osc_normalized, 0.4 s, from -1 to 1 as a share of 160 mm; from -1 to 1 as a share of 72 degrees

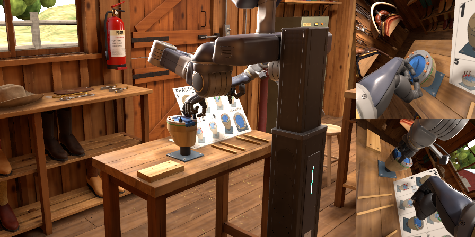R 369 -245 1018, 25 0 -97, 63 76 16, 0, tips 21 44 80, 17 48 125, 7 44 74, -10 40 66, -22 39 60. L 404 -41 966, 0 0 -100, -58 -81 0, 12, tips 17 -28 106, 17 -66 108, 7 -43 74, -10 -40 66, -22 -39 59. Base. Camera -748 1137 1394, 71 -66 -25, -69 -73 -1

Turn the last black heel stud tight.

[0.000, 0.000, 0.000, 0.000, 0.000, 0.000, 1.00, 0.000, 0.000, 0.000, 0.000, 0.000, 0.000, 0.000, 0.000, 0.000, 0.000, 0.000, 0.000, 0.000, 0.000, 0.000, 0.005, -0.004, 0.000, 0.001, 0.000, -0.040, 0.85, 0.003, -0.009, -0.008, 0.006, 0.024, -0.011, 0.000, 0.000, -0.007, 0.000, 0.000, 0.000, 0.000, 0.000, 0.000, 0.000, 0.000, 0.000]
